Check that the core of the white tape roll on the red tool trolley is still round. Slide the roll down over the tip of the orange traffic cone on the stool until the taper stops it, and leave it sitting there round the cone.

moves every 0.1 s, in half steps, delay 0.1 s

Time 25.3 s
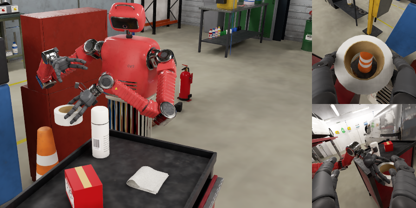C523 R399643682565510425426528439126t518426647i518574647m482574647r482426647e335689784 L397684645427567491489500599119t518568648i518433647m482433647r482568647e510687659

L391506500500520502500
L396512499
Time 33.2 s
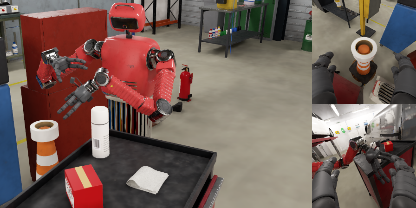C523 R399643682565510425426528439126t518426647i518574647m482574647r482426647e335690784 L398677644426567498497500600126t518581643i518420643m482420643r482580643e509683657

done
